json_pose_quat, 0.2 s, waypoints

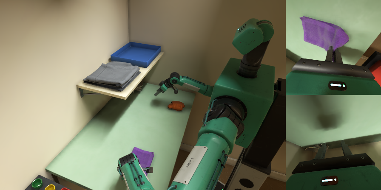R 621 -310 113, 61 11 -79, -17 99 1, 50. L 395 383 85, 19 -34 -92, -20 90 -38, 7. Base. Camera 63 836 953, 43 -71 -56, -85 -53 2
{"right": {"position": [0.621, -0.310, 0.113], "rotation": [0.325, -0.079, 0.942, 0.031], "gripper": 0.050}, "left": {"position": [0.395, 0.383, 0.085], "rotation": [0.074, -0.118, 0.973, -0.185], "gripper": 0.007}, "base": [0.000, 0.000, 0.000]}

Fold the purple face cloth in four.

{"right": {"rotation": [0.325, -0.079, 0.942, 0.032]}, "left": {"position": [0.386, 0.412, 0.085], "rotation": [0.074, -0.118, 0.973, -0.186], "gripper": 0.005}}
